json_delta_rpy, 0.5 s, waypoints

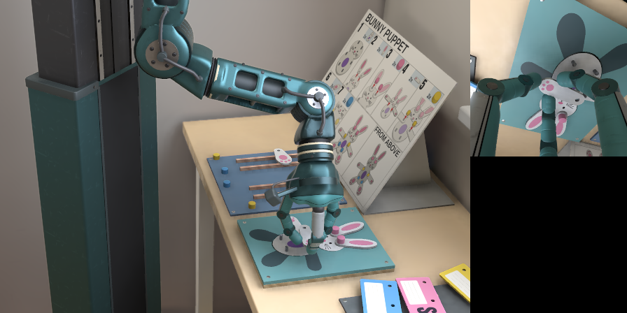R 298 46 46, -1 1 -100, -58 81 1, 23, tips 0 -19 152, 18 10 152, -18 10 152. Base. Camera 722 -1007 831, -42 77 -48, 87 49 3

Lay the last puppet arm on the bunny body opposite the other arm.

{"arm": {"position": {"x": 21.9, "y": -18.0, "z": -5.8}, "rotation": {"roll": -0.3, "pitch": -0.6, "yaw": -0.3}, "grip": 0.06, "thumb": {"thumb_x": 0.0, "thumb_y": 2.3, "thumb_z": -1.0}, "index": {"index_x": -4.5, "index_y": -2.7, "index_z": -2.3}, "middle": {"middle_x": 4.4, "middle_y": -2.7, "middle_z": -2.1}}, "base": {"forward": 0.2, "left": 0.0, "turn_left": 0.0}}
